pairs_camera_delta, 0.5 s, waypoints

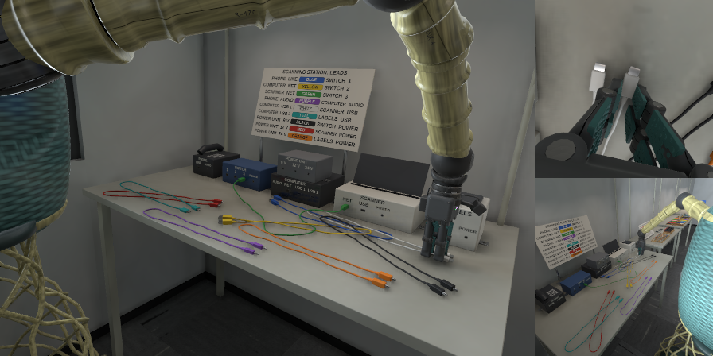R 411 177 841, -3 96 28, -67 19 -72, 16. Base. Camera 1188, 4 -96 -27

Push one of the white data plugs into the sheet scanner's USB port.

position x=-19 y=-76 z=+7 rotation rx=+0.6 ry=-20.4 rz=-5.8 grip=-16 | base forward=+0 left=+0 turn_left=+0.0
